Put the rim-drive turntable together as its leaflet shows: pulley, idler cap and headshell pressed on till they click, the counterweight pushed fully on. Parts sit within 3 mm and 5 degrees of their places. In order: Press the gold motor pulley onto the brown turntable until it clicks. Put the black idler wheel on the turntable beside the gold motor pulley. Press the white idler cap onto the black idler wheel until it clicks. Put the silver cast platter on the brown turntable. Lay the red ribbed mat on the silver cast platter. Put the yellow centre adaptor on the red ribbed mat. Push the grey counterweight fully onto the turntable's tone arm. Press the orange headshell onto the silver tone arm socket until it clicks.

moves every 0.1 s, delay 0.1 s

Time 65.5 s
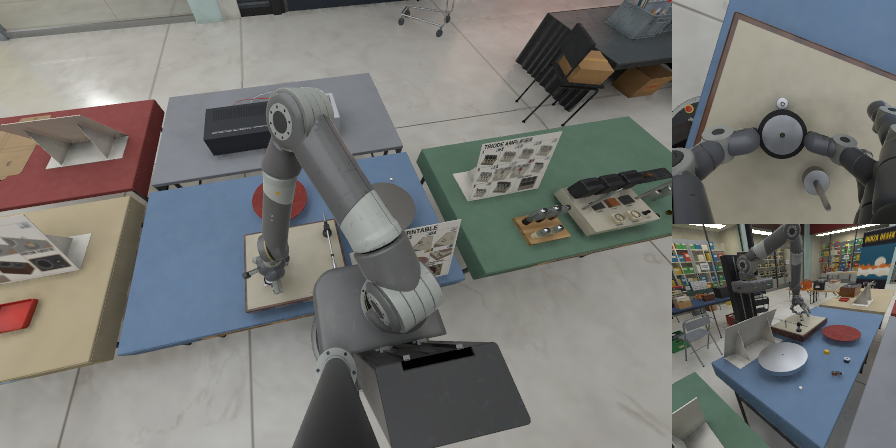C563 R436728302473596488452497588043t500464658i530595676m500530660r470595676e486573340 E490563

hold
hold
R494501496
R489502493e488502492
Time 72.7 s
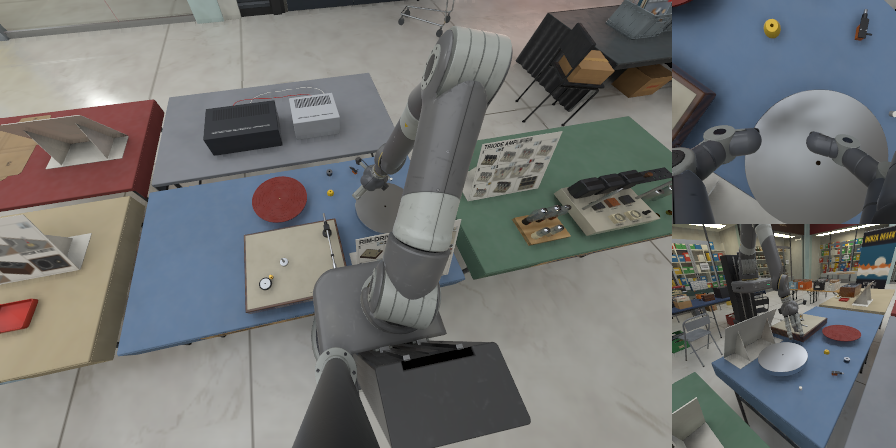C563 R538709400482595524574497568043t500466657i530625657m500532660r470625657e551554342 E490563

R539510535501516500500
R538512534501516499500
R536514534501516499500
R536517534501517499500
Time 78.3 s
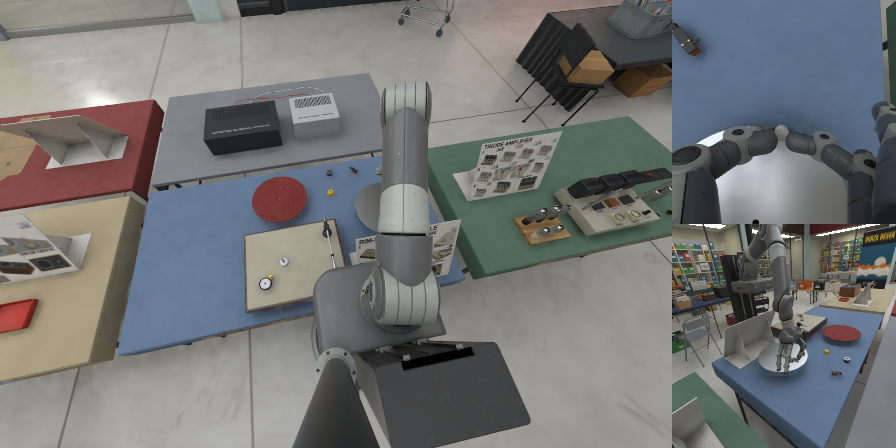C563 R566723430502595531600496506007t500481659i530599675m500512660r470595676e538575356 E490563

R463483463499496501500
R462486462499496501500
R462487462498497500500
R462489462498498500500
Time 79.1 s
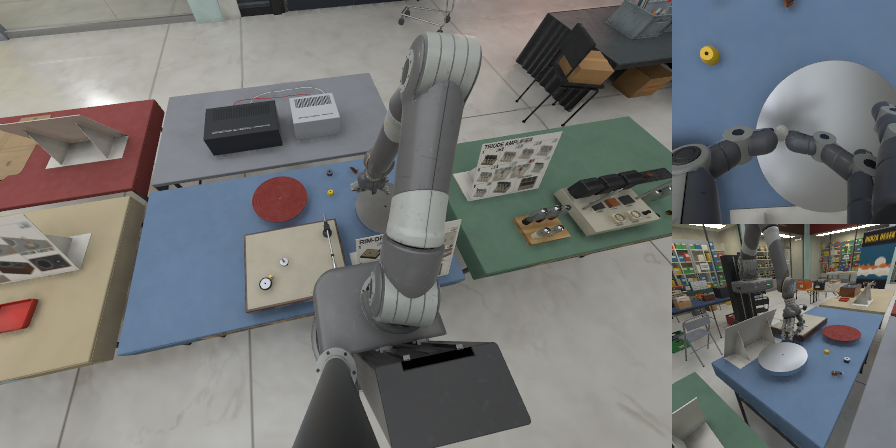C563 R532711397498596530599497515007t500481659i530599675m500512660r470595676e544552341 E490563

R460494462499497500500
R461494461499497500500
R461494462499497501500
R461495462e491496497
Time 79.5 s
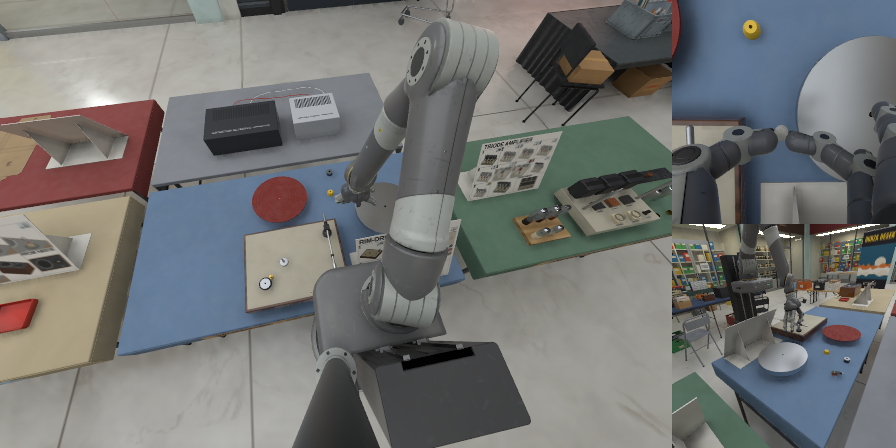C563 R516708380497596529598497519007t500481659i530599675m500512660r470595676e543548338 E490563

R461496462499498501500
R462497462499497500500
R461497462
R461497461500499500500
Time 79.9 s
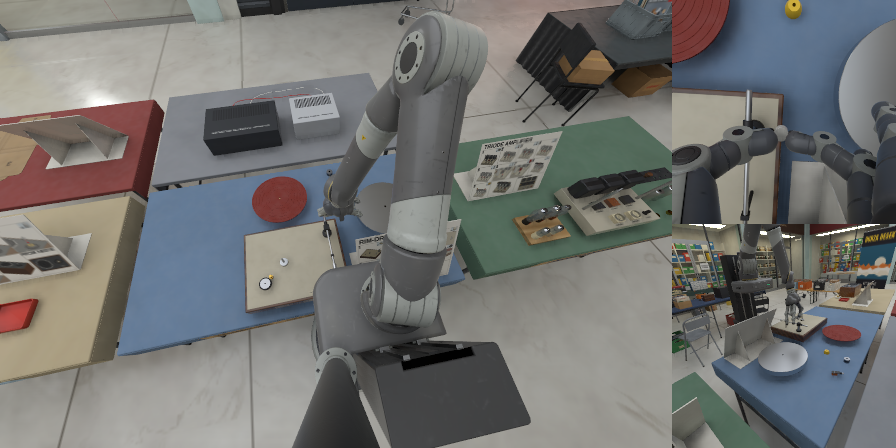C563 R498706362496596528597497523007t500481659i530599675m500512660r470595676e534547337 E490563

R461498461500499501500e474503501
R461499462e471505501
R461500462e466505500
R460501462e463507498
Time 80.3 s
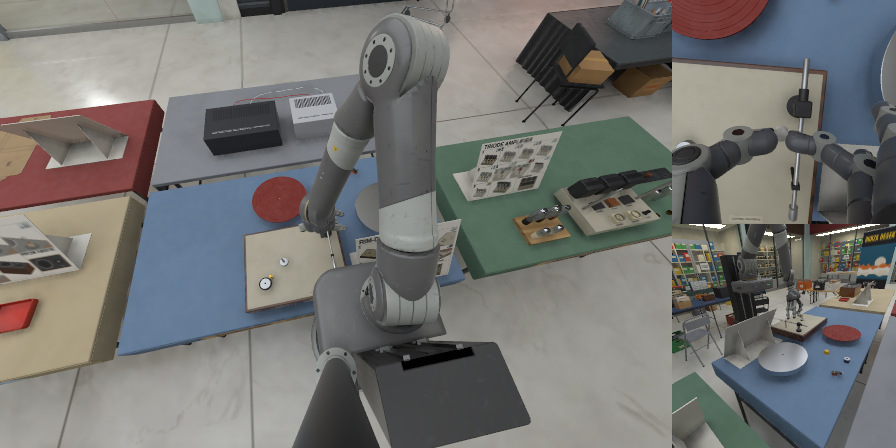C563 R481705345495596528597498523007t500481659i530599675m500512660r470595676e520549337 E490563

R461502461e461508496
R461502462e460509494
R461503462499499500500e460512493
R461505462e459513491
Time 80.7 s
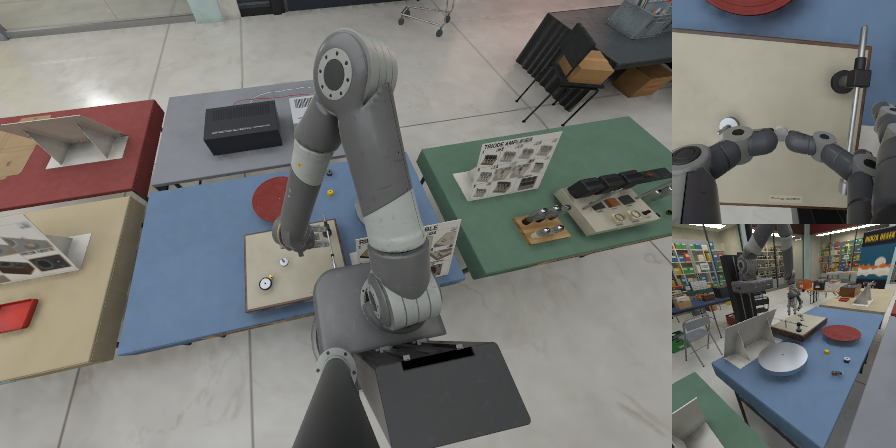C563 R464706328495596528597498523007t500481659i530599675m500512660r470595676e502553334 E490563

R461507461e457515489
R462509462e458518488
R462512463e458521487
R463515464e459524486
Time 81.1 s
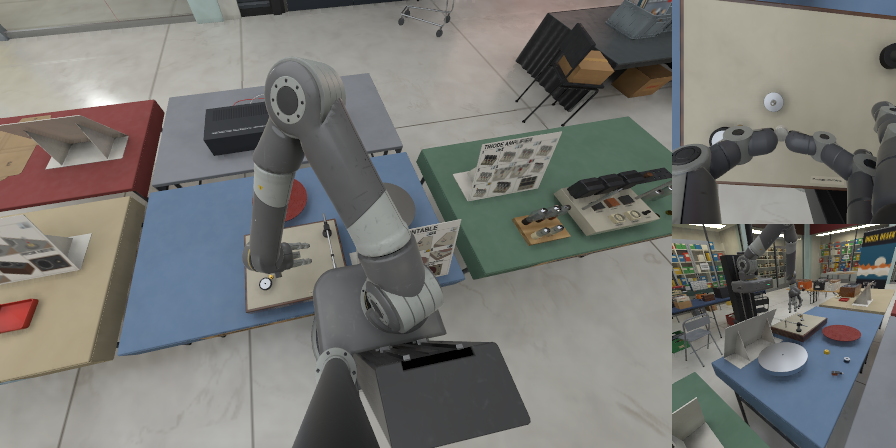C563 R445711309495596528597498524007t500481659i530599675m500511660r470595676e484561329 E490563

R466519467e461527486
R472522472e467527488
R480523480e473527490
R488522487e480524494
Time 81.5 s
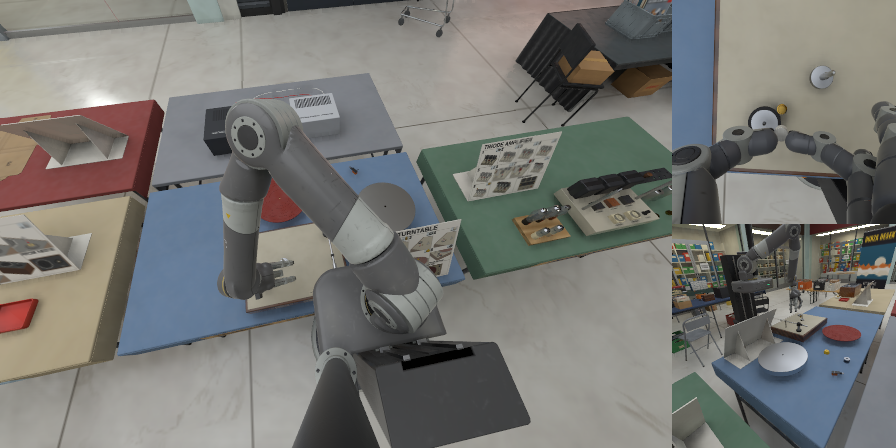C563 R433719298496596527597498524007t500481659i530599675m500511660r470595676e468572323 E490563

R493518493e487519498
R497514497e492514500
R499509499e496510501
R500505500
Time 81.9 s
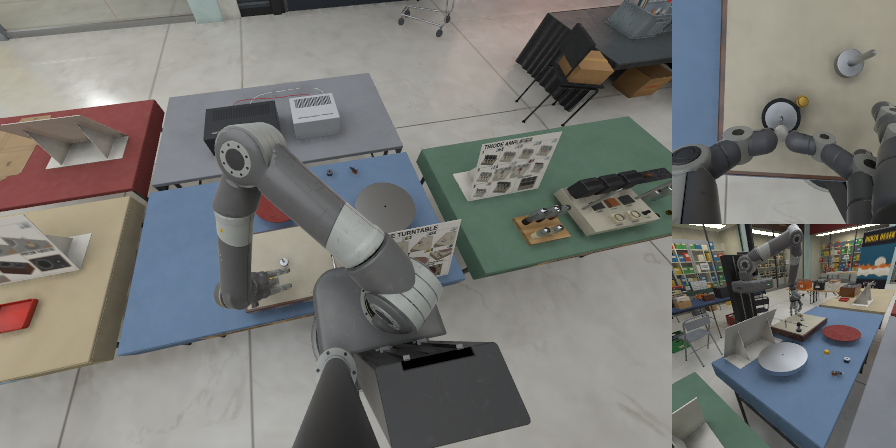C563 R430727295495596528597498524007t500481659i530599675m500511660r470595676e464579323 E490563

R500502500
hold
hold
hold
R500501504
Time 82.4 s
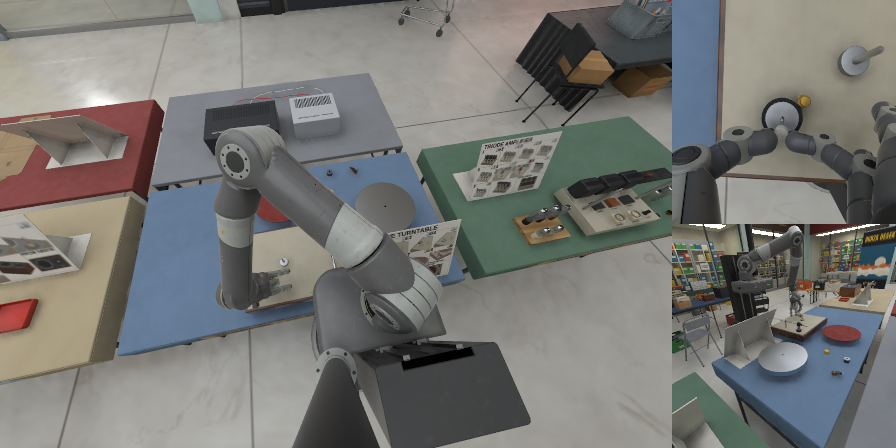C563 R430727295495596527597498524007t500481659i530599675m500511660r470595676e464580323 E490563

R499503507500501501500
R499503507
R499502505
R500502502
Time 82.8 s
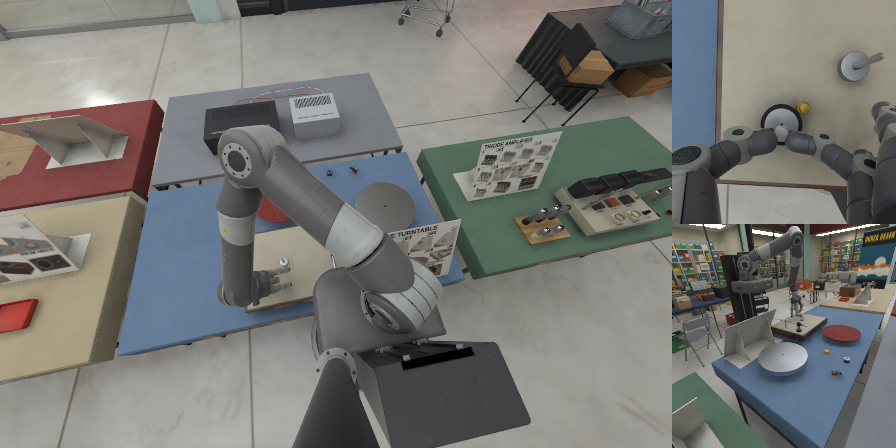C563 R430728297494596527597499523007t500481659i530599675m500511660r470595676e465580324 E490563

R500503500
R500503500
R500504500
R501505500
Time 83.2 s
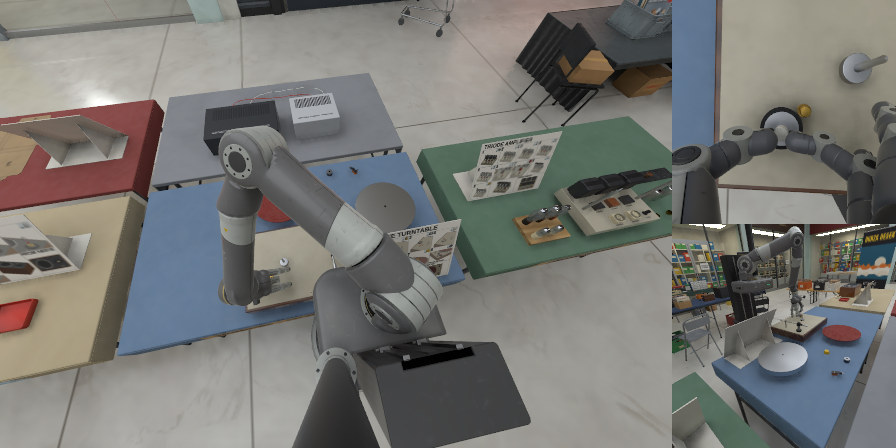C563 R429730298494596527597499523007t500481659i530599675m500511660r470595676e464582324 E490563

R501504500
hold
hold
R500500500
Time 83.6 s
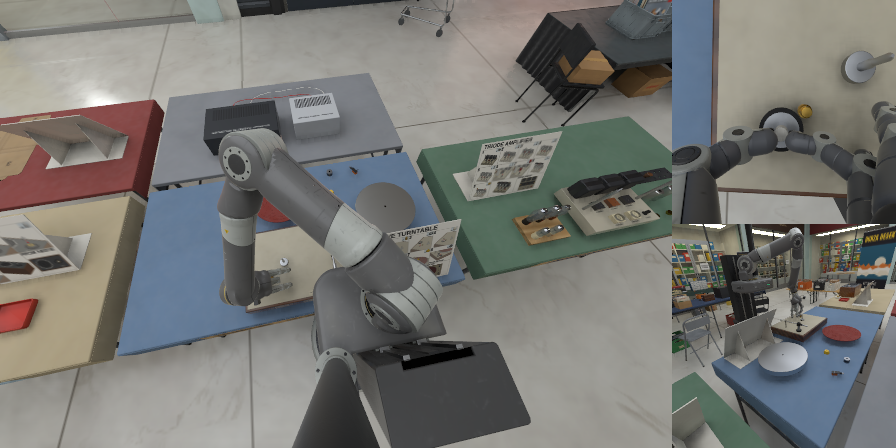C563 R429731298494596527597499523007t500481659i530599675m500511660r470595676e464582324 E490563

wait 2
R501503500
R501506500
R500506500
R500505500
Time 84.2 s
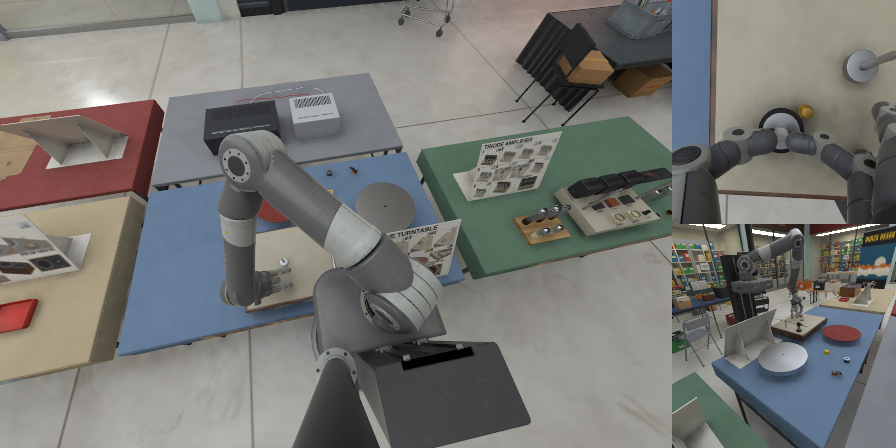C563 R429733298494596528597499523007t500481658i530599675m500512660r470595676e463584324 E490563

hold
hold
R500503501
R500501500
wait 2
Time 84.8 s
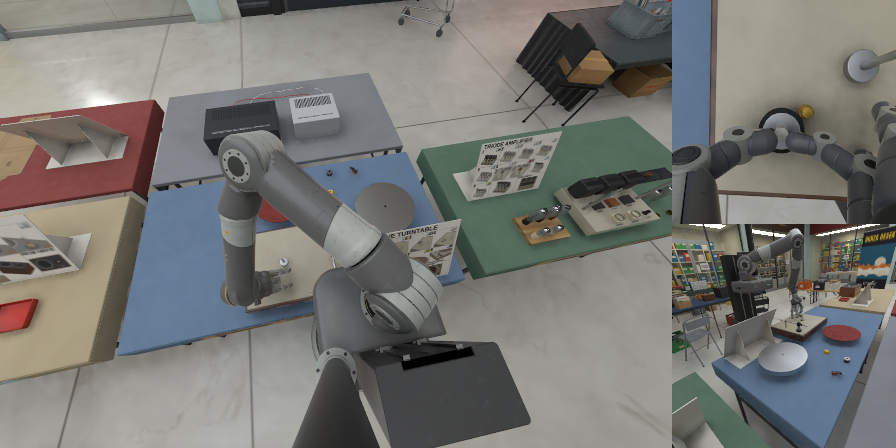C563 R429732298494596527597499523007t500481658i530599675m500512660r470595676e463584324 E490563

Rt500505497m500492496
Rt500500501m500499500
Rt500498500m500501500
Rt500497500m500503500
Rt500495500m500505500
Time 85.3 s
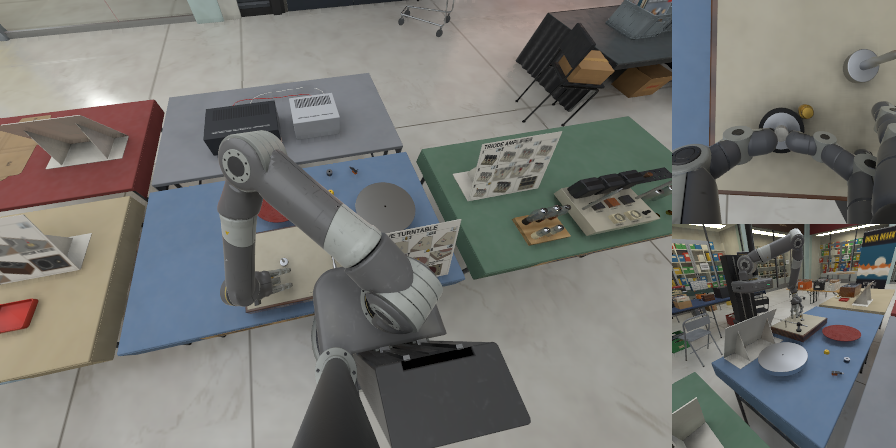C563 R429733298494596527597499523008t500481658i530599675m500512660r470595676e463584324 E490563

Rt500492500i500507496m500510500r500508496
Rt500496500i500514491r500510495
Ri500515490r500523485
Ri500515490r500521486
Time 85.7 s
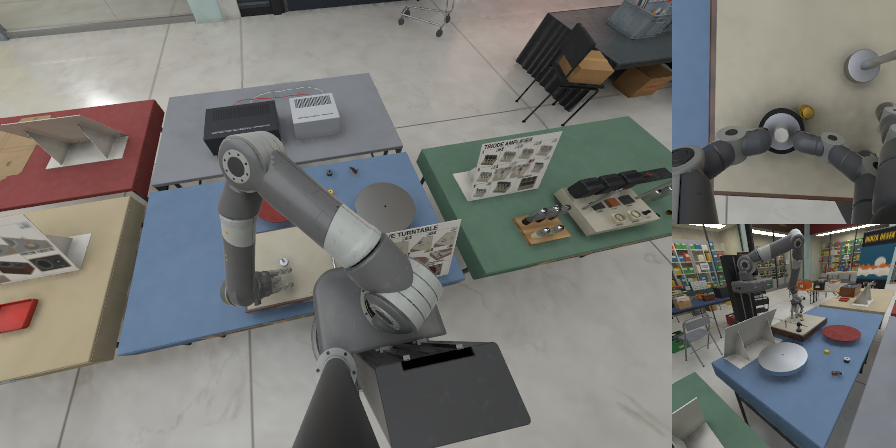C563 R429733298494596527597499523023t500475658i530608670m500521660r470603673e463584324 E490563

Ri500513490r500516489
R501496500r500509493
R501489499i500505495
R501482498i500503497e507486500
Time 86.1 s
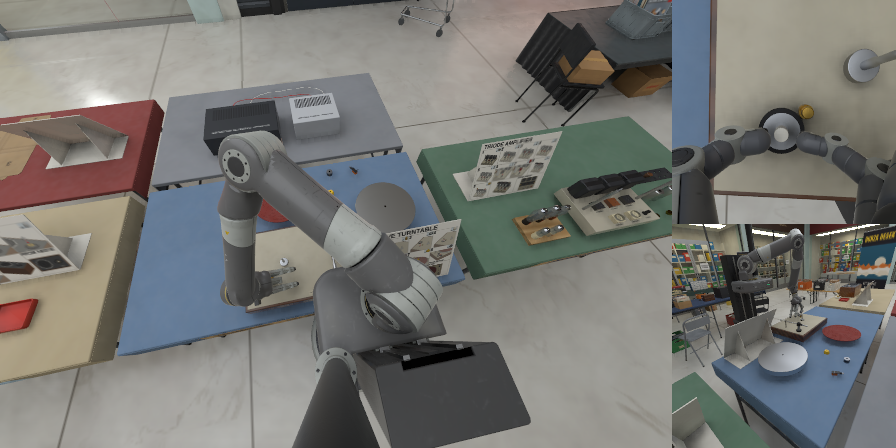C563 R430732297494596527597499523024t500475658i530622659m500522660r470623659e464582324 E490563

R501476497t500500499r500502498e510481500
R501479497
Rr500503497
hold
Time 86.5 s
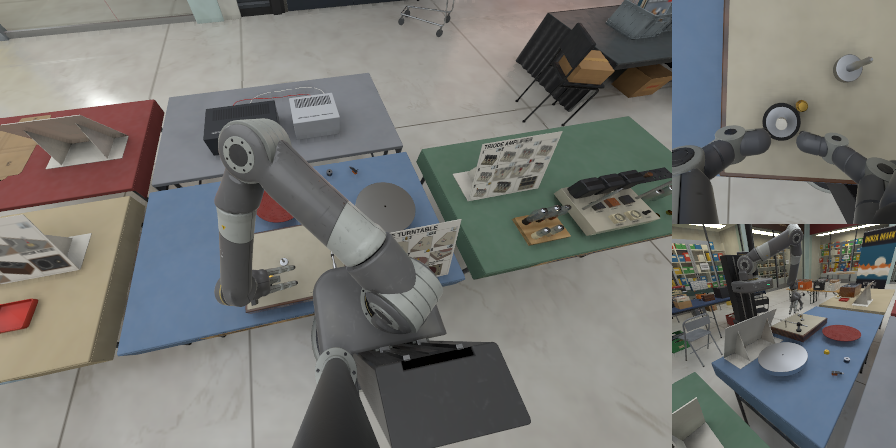C563 R430723296494596527597499523024t500475658i530624657m500522660r470622659e466575324 E490563

hold
R500500500
R500499500t500498503i500499501m500503502r500502498
Rt500485513i500491507m500517513r500495504
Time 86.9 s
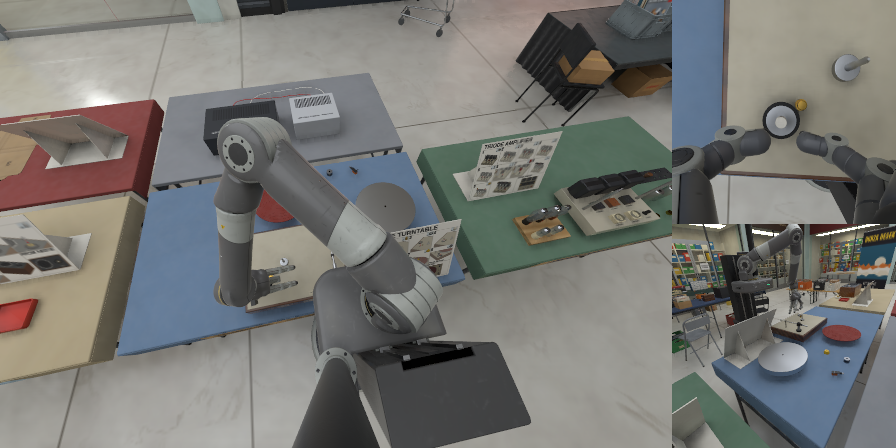C563 R430723296494596527597499523024t500475658i530624657m500523660r470622659e466575324 E490563

Rt500461521i500479515m500541520r500486510
Rt500445517i500474517m500555515r500478514
Rt500451507i500475515m500548505r500482511
Rt500467498i500484508r500491504
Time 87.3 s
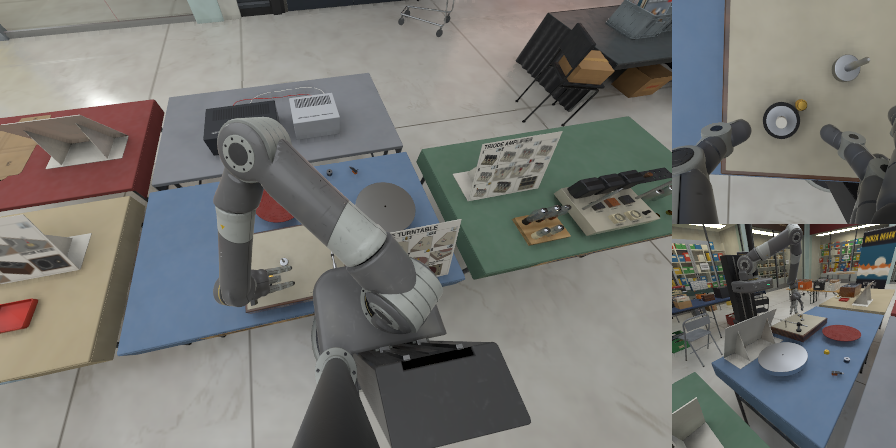C563 R430723296494596527597499523130t500425680i530599674m500578681r470596677e467575324 E490563

Rt500483496m500513498
Rr500504497
Rm500502499r500504497
R501496505t500506499i500492500m500492500r500492498
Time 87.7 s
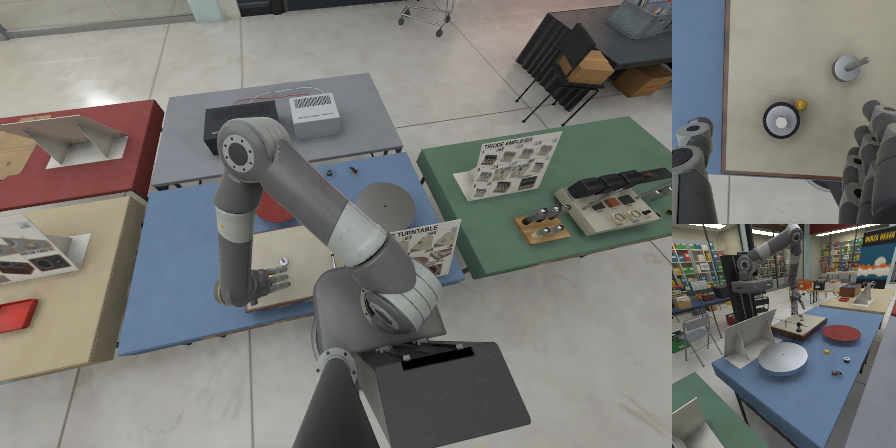C563 R430723296494596527597499523152t500409676i530591678m500591678r470590680e467575324 E490563

R503489514t500511500i500488500m500488500r500489498
R506485526500500499500t500511500i500489500m500489500
R509484538499501497500t500509499i500489499m500490499r500496497
R511486544499503493500t500507499i500489499m500490499r500492498e527489519
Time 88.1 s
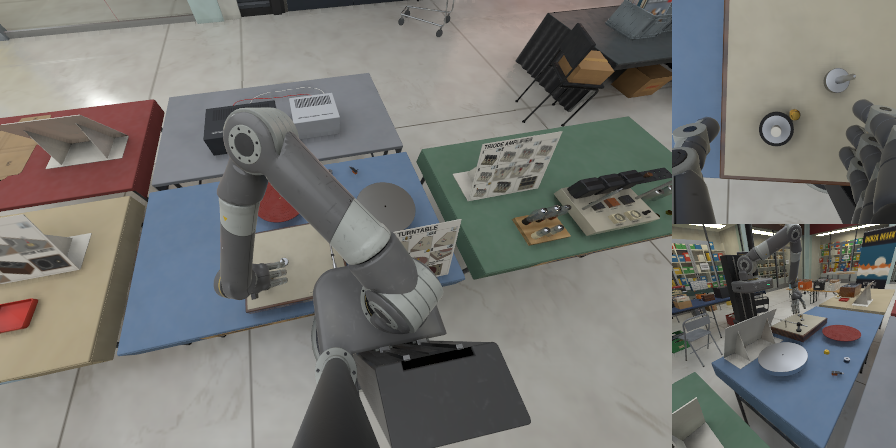C563 R432718305496596527597498523135t500419677i530578678m500578679r470578679e474569328 E490563

R511489545499504488500t500507499i500489499m500490499r500490499e520498518
R511491544498506484500t500506500i500487500m500489500r500489500e513504515
R513491544498507482500t500507500i500486501m500488500r500487500e510508514
R517492545498506482500t500508500i500486501m500487500r500487500
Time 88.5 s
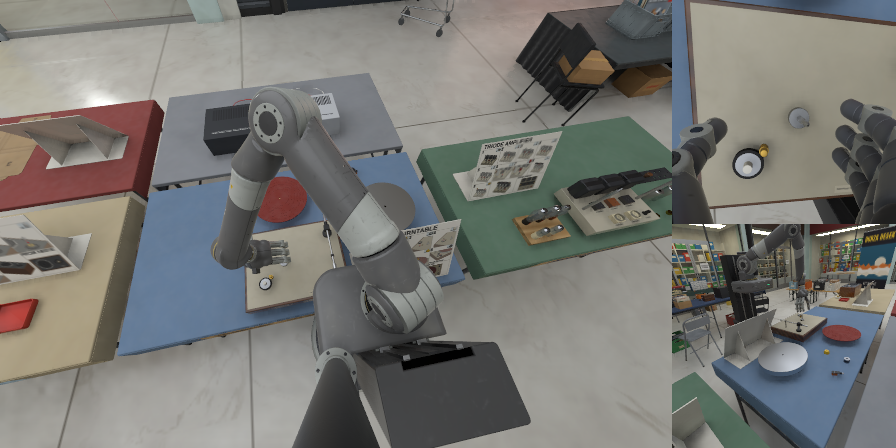C563 R437713324516596525597480516114t500427676i530563678m500565678r470567678e482570335 E490563

R520493547498506482500t500509500i500487500m500488500r500488500
R521494548498506483500t500509500i500488500m500488500r500488500
R522495547498506483500t500510500i500488500m500488500r500488500
R525496546499506483500t500510500i500488500m500488500r500488500
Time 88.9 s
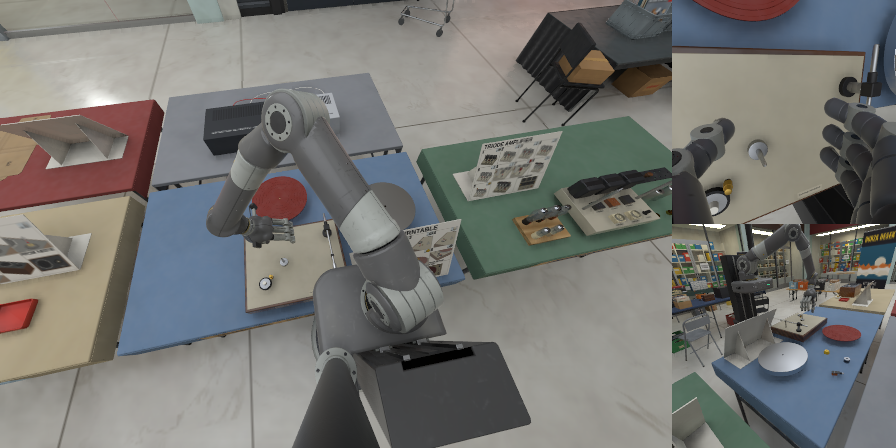C563 R446710345542589518589456509090t500436676i530547678m500550678r470551678e484576340 E490563

R527498545499506483500t500511500i500488500m500488500r500488500e497523510
R529499544499506483500t500511500i500495500m500488500r500488500e497526510
R531501543499506483500t500511500i500495500m500495500r500489500
R533503540499505484500t500512500i500496500m500495500r500495500
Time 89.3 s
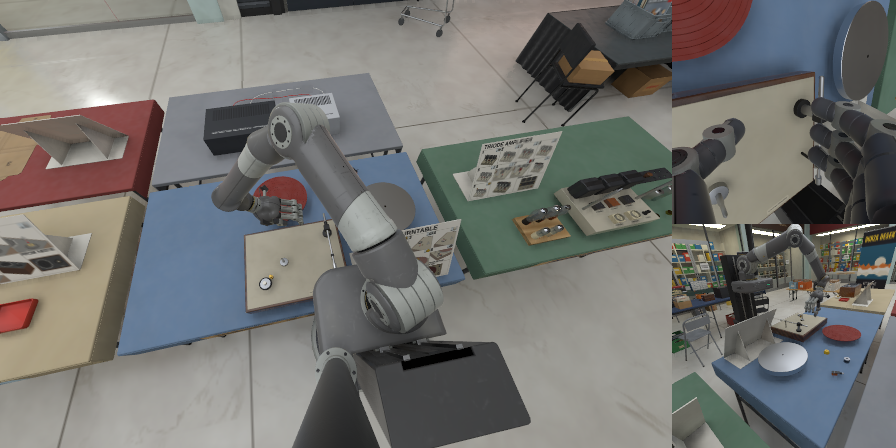C563 R459708364564576511576435503064t500448676i530536678m500535678r470537678e482587344 E490563

R535506538499505484500t500512500m500497500r500496500
R537509537499506483500t500512500
R538511535498506482500t500502500i500498500r500498500e496547507
R538514531498505483500t500508498i500494499m500494499r500495499e507553512
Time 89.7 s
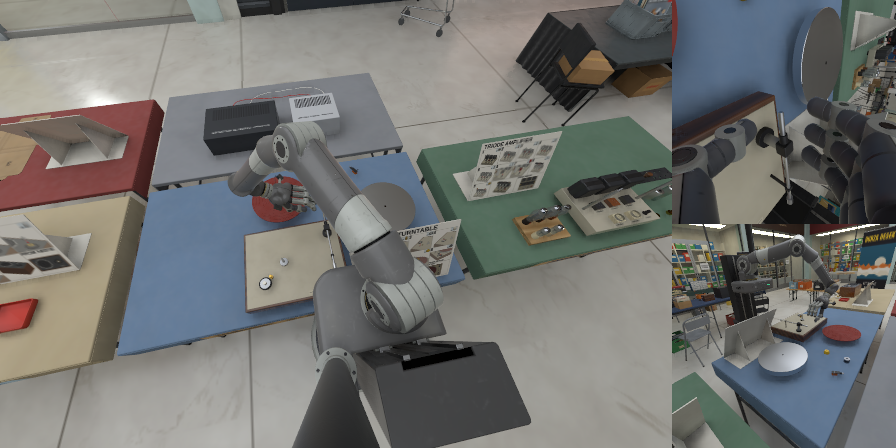C563 R475711381582558502558418499048t500461676i530532678m500532678r470532678e480604348 E490563

R538518527499505484500t500502499i500499500m500499500r500499500e518559516
R540521524500504487500t500510498i500497499m500497499r500497499e524558514
R541525521500501493500t500499500i500502500m500502500r500502500e526540512
R541528516t500501501e527525512
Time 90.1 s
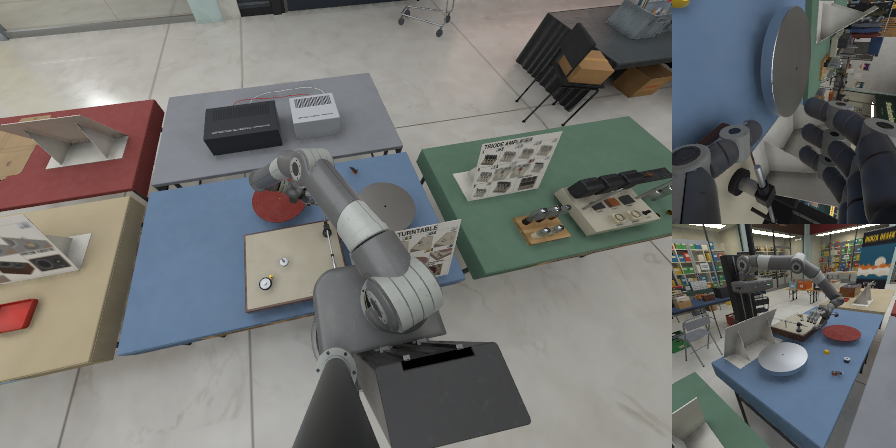C563 R492719393592539494539408498039t500467675i530529678m500529677r470529677e490627354 E490563

R539532512i500503501r500503501
R536535509
R531535506i500501500
R524532503m500501501
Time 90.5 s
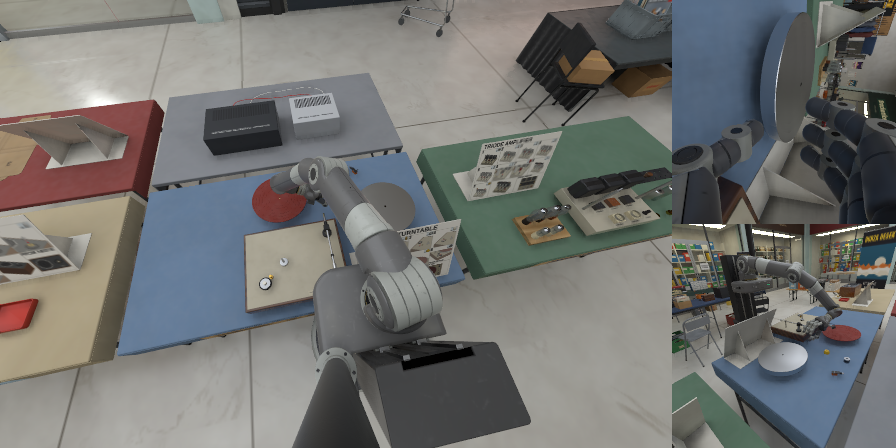C563 R509733398592538494538408498042t500466676i530531678m500531677r470532678e499638356 E490563

R517525501
R510517500
R504508500
hold
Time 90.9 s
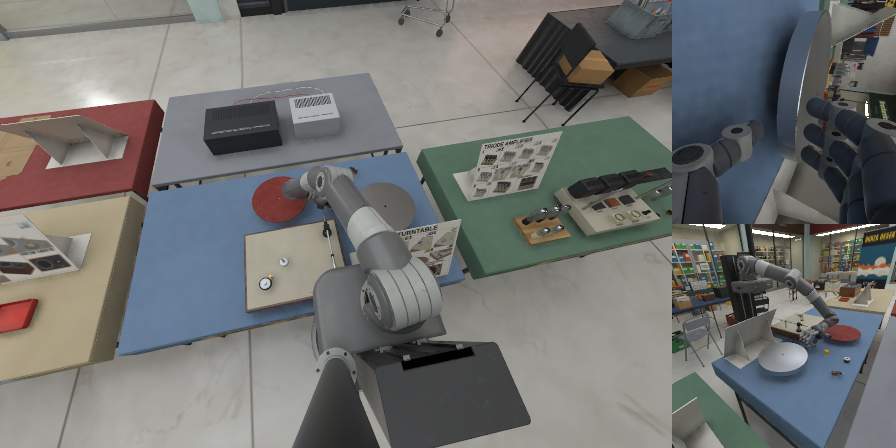C563 R516743398592539494538408498043t500466676i530531678m500532678r470532678e501644355 E490563

hold
hold
R513500499
R525501498
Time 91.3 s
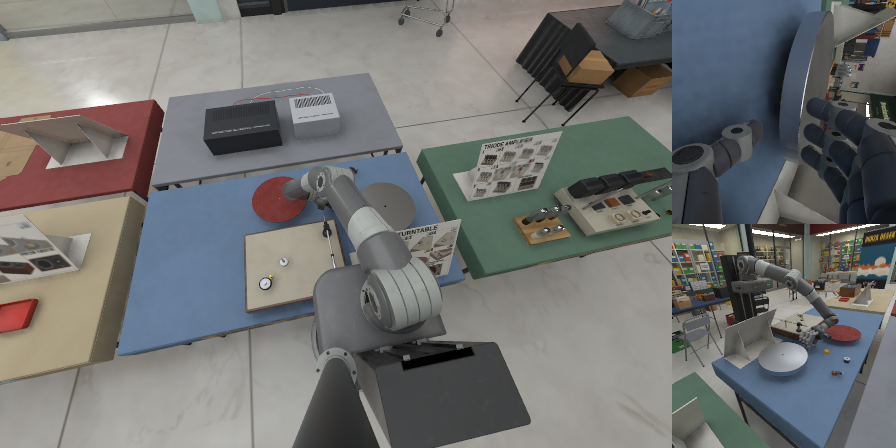C563 R517743398592539495539408498043t500466676i530531678m500532678r470532678e503642357 E490563

R531501498
R530501498e523491509
R527499498500500498500e520496507
R525497498500500496500e513498504
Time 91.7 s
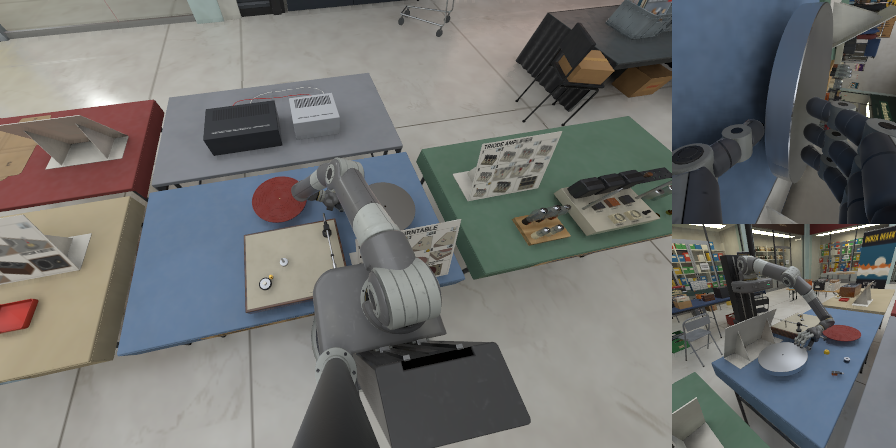C563 R530743398592539495539408498043t500466676i530531678m500532678r470532678e512639360 E490563

R523495499499500495500
R520493499499501493500
R515491499500501491500
R510488500500500490500t500501500
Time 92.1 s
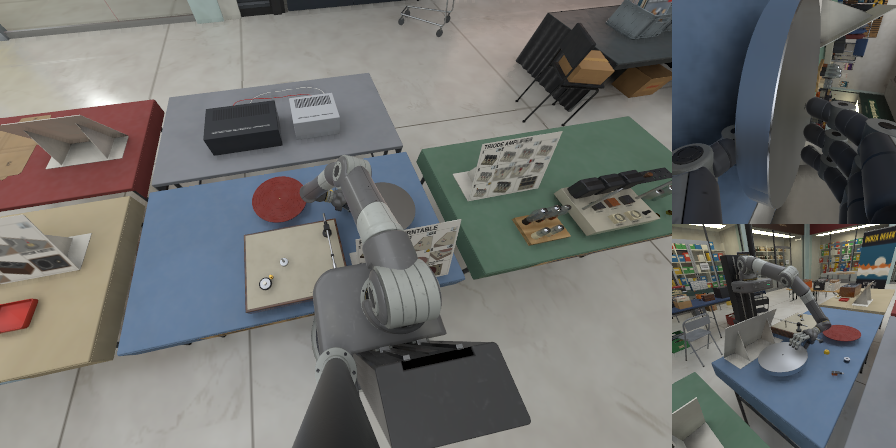C563 R539741397595530494530405498043t500465676i530531678m500532678r470532678e513639361 E490563

R509489499499500491500
R510492499499500492500
R512494499500500493500
R513496499500500495500t500502499
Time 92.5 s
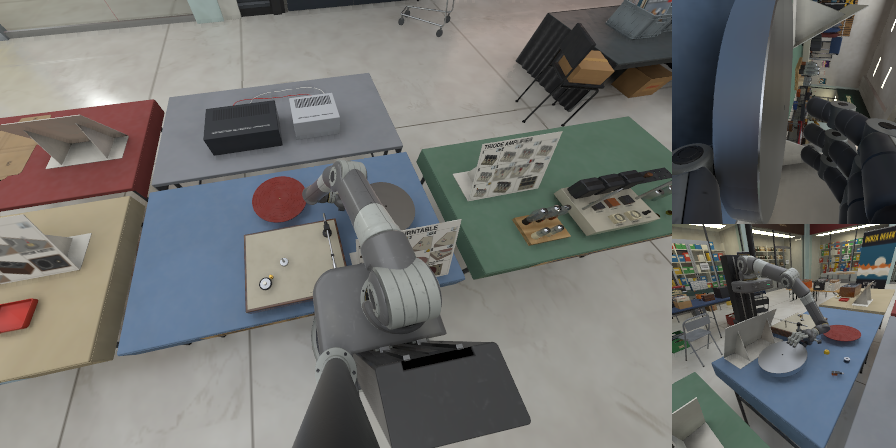C563 R544736397598517494517401499043t500466676i530531678m500532678r470532678e511642359 E490563

R513497499500500496500
R513498499500500497500
R512498499499500497500
R512498499499500497500
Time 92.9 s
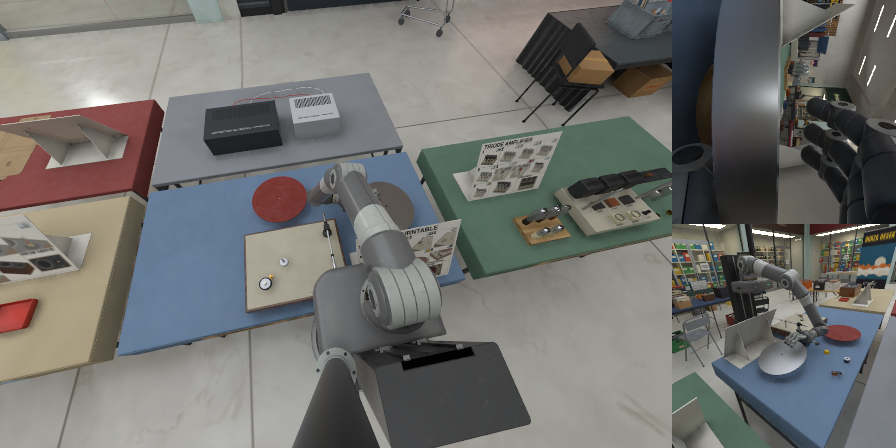C563 R549735396599512494512401499041t500467675i530531678m500532678r470532678e512643359 E490563

R508499499t500499501
hold
Rt500497501
Rt500496501
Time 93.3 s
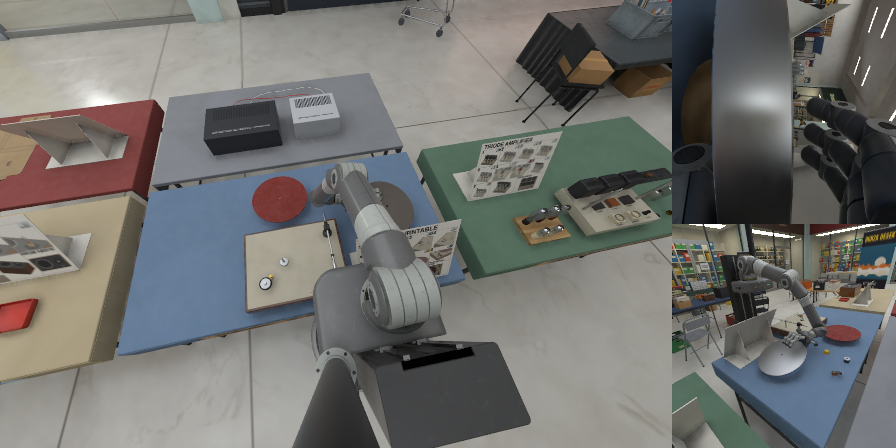C563 R551734396599510494510400500040t500469675i530531678m500532678r470532678e513642360 E490563

Rt500498501i500496500m500495500r500496500
R502502500t500499501i500488500m500488500r500488500
R502503500500500500500i500497500m500496500r500496500
R502504499t500505499m500500499r500500499
R502504499501500500500t500512496i500500498m500499498r500499498
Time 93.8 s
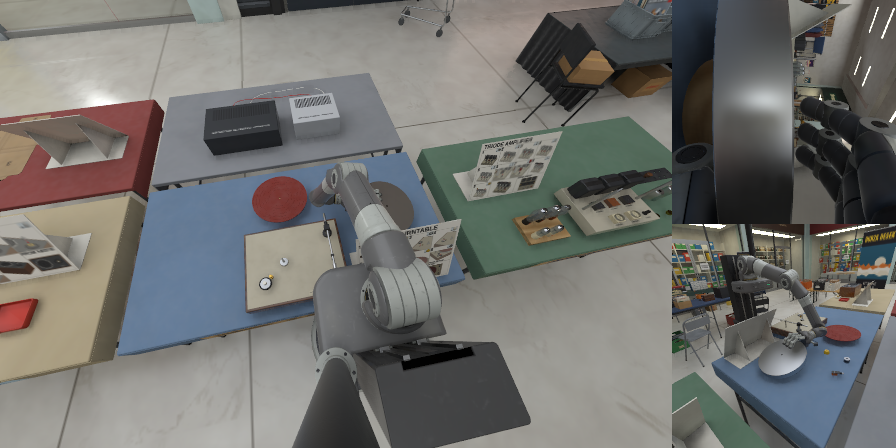C563 R551734397599510495510401500031t500471676i530525678m500525678r470525678e513643360 E490563

R503504500t500518493i500494497m500493497r500494497
R503503500500500500500t500517493i500493497r500493497
R502502500t500517494i500491498m500491498r500491498
R500502500500500501500i500493499m500493499r500493499
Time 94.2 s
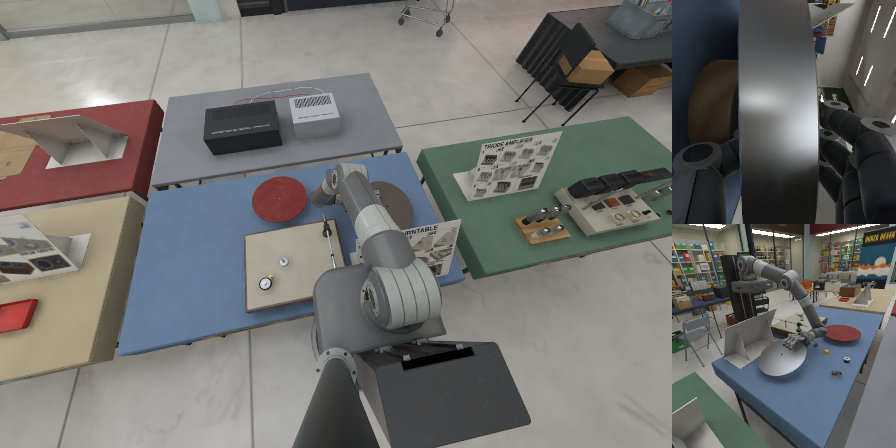C563 R552736396599511494511401499013t500483671i530521675m500520676r470520675e513644359 E490563

R500501500t500512496i500494500m500494499r500494500
R500500500t500511496i500495500m500495499r500495500
Rt500510497
Rt500507498i500498500m500498500
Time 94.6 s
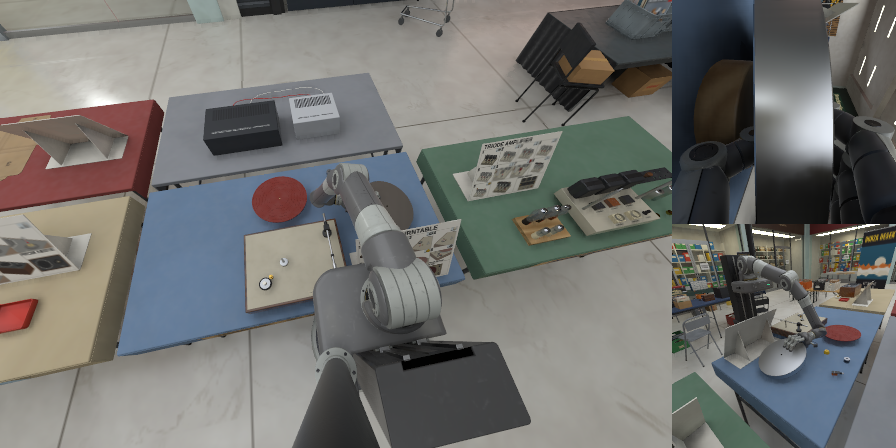C563 R551737396599513494512401499001t500488671i530513675m500513674r470513675e513644359 E490563

R501499500t500488505i500507503m500508504r500507503
Rt500486506i500508504m500510505r500509504
Rt500490505i500502503m500503503r500503503
R501501499500500499500t500495502i500497501m500496500r500497501
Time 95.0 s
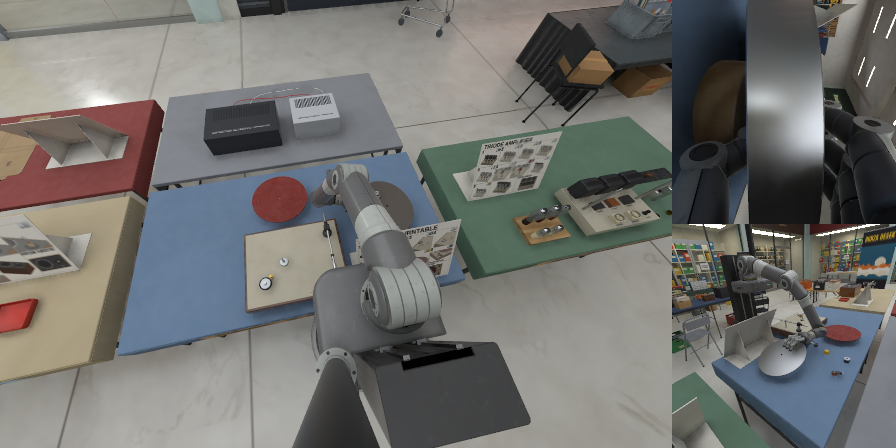C563 R551736397599512495512401499016t500481675i530519678m500520679r470519678e513643360 E490563

R501502499500500498500t500498501i500494500m500493500r500495500
R501503499500501497500i500494500m500494500r500494500
R501503499500501497500i500494500m500494500r500494500
R501502499500500497500t500498500i500494499m500493499r500494499
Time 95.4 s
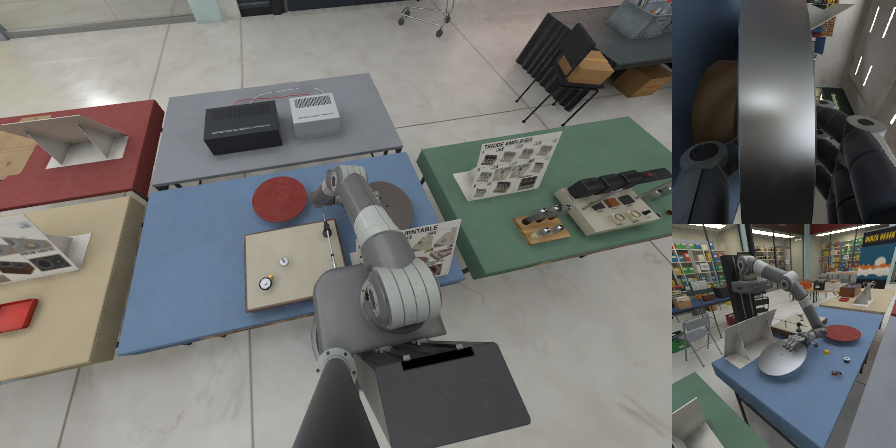C563 R551736397599510494510400499008t500481676i530512679m500512679r470513679e512645359 E490563

R501502499500500496500i500495499r500494499
R501500499499500494500t500507497i500497498m500496498r500497498
R501497499499500492500t500515494i500494497m500494497r500494497
R501495499500500491500t500522490i500491495m500491495r500491495
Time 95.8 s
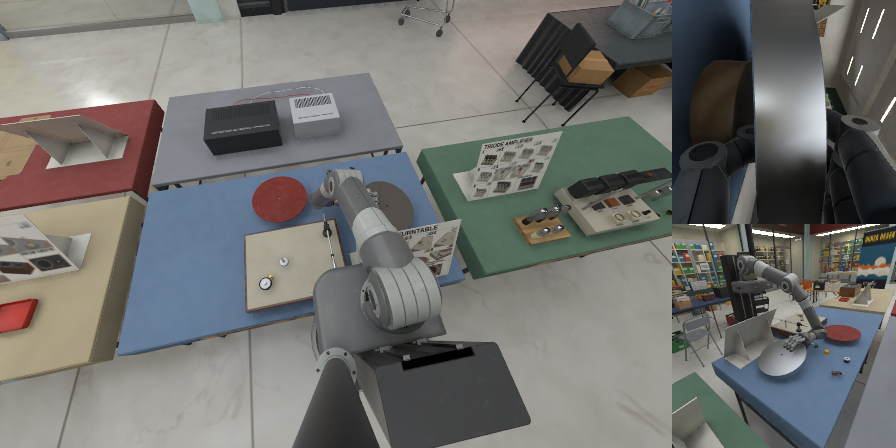C563 R551736396600503494503400500002t500482675i530507677m500507677r470507676e510650356 E490563

R500493499500500491500i500492496m500492496
R500488500500500492500t500522490r500494497
R499485501500500493500i500493497
R499483502499500492500m500494497r500495498
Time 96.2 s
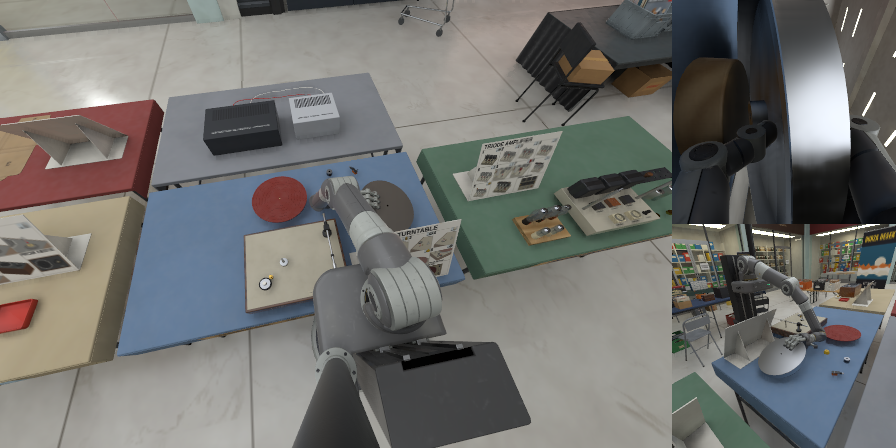C563 R550732396600493494493400500001t500482675i530506676m500506676r470505676e506653354 E490563

R500482500499500492500
R500482499500500493500e496501499
R500483500500500493500e498501500
R501486499499500493500e498504500
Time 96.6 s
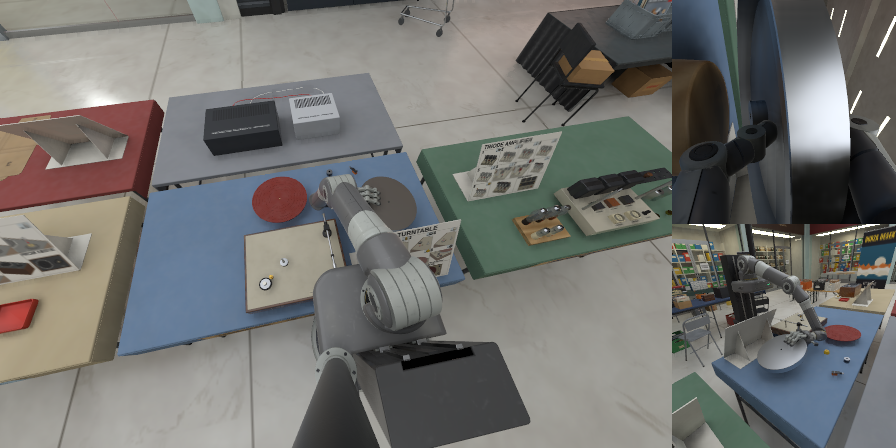C563 R550726396599486494487401501001t500482675i530506676m500506676r470506676e505651354 E490563

R501487499499500494500e497502500
R501490500e497503499
Re498505498
R501497498500500497500
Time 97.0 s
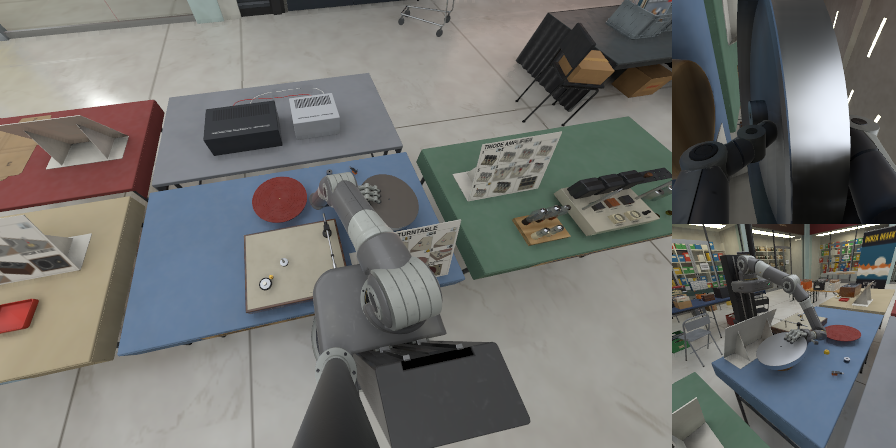C563 R550723396598484494484401501001t500482675i530506676m500506676r470506676e505650355 E490563

R501497499
hold
hold
R501493503500498497500
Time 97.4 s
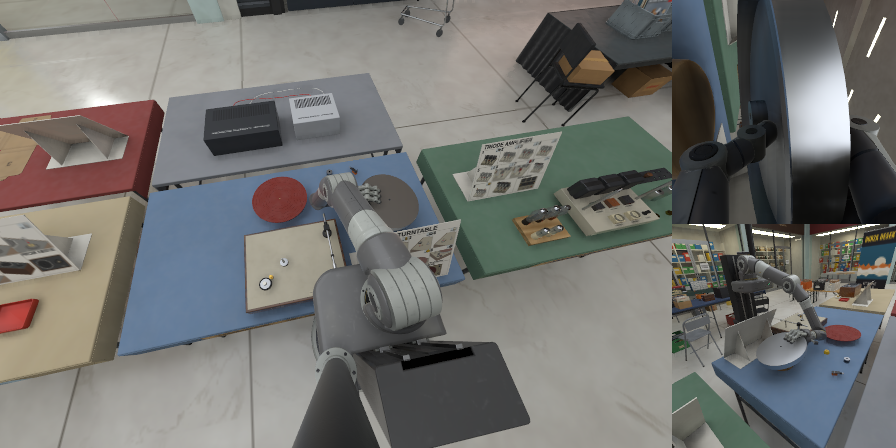C563 R550723396598483494483401501001t500482675i530506676m500506676r470506676e505650355 E490563

R501489507500496497500
R499483512500494496500e492490502
R498480515500492496500e491482503
R493473521501489497500e493475505
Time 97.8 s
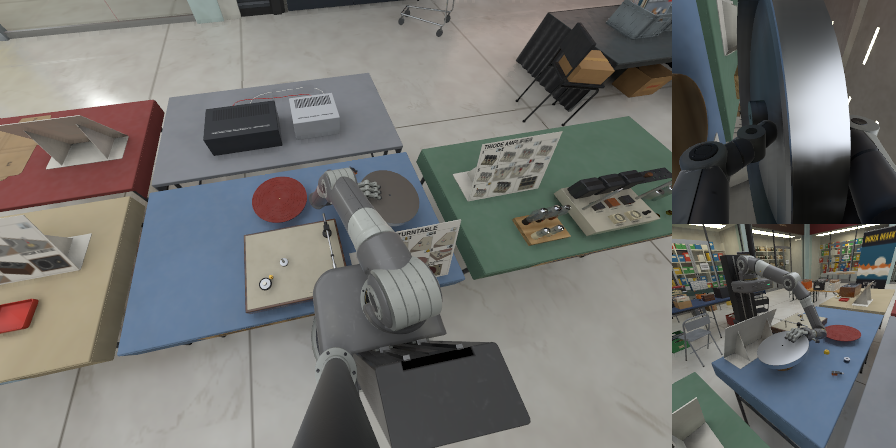C563 R549717402598482503482402499001t500482675i530506676m500506676r470505676e504643356 E490563

R487470524501486497500
R481469523501484497500
R476471518500483497500
R471472513500482497500
